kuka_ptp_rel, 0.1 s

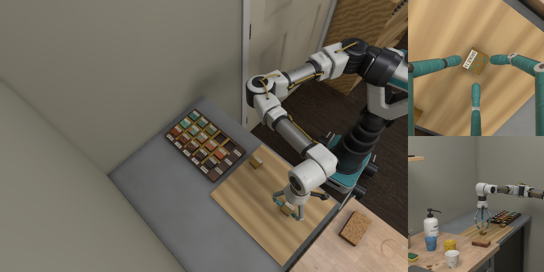R joints 96 34 -81 102 92 -99 75, 612 -110 72, 0 0 -100, 99 -13 0, 51, tips 0 -32 199, 28 16 199, -27 16 199. Torso joints 288. Base. Camera 965 -90 1145, -33 -37 -87, -61 79 -11

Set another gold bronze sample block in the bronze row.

PTP_REL {A1 -0.92, A2 0.24, A3 -0.39, A4 0.32, A5 -0.85, A6 0.77, A7 -0.29}
GRIP(55.0)
SET_thumb({thumb_x 0.0, thumb_y -1.0, thumb_z 0.0})
SET_index({index_x 0.9, index_y 0.4, index_z 0.0})
SET_middle({middle_x -0.9, middle_y 0.4, middle_z 0.0})
